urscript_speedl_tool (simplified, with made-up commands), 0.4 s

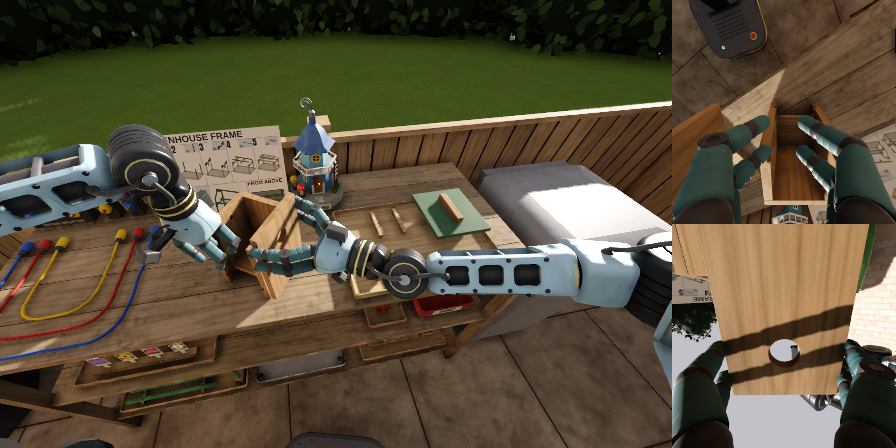R -97 342 300, -93 0 37, -37 0 -93, 112, tips 18 -65 130, 19 67 130, -19 67 130, -19 -66 130. L -231 401 297, 3 100 9, -93 -1 37, 28, tips 19 22 131, 19 -22 131, -19 -22 131, -19 22 131. Base. Head 4 47. Camera 650, 0 73 68, 100 0 0

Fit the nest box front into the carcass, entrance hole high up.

right: speedl(in_tool([0.000, 0.000, 0.000, 0.00, 0.00, 0.00]), a=5)
right: rq_move(24)
right: set_thumb([0.000, 0.000, 0.000])
right: set_index([0.000, 0.000, 0.000])
right: set_middle([0.000, 0.000, 0.000])
right: set_ring([0.000, 0.000, 0.000])
left: speedl(in_tool([-0.064, -0.098, -0.216, 0.00, 0.14, -0.01]), a=5)
left: rq_move(191)
left: set_thumb([0.000, 0.000, 0.000])
left: set_index([0.000, 0.000, 0.000])
left: set_middle([0.000, 0.000, 0.000])
left: set_ring([0.000, 0.000, 0.000])
set_base([0.000, 0.000, 0.000])
set_head([0.00, 0.00])
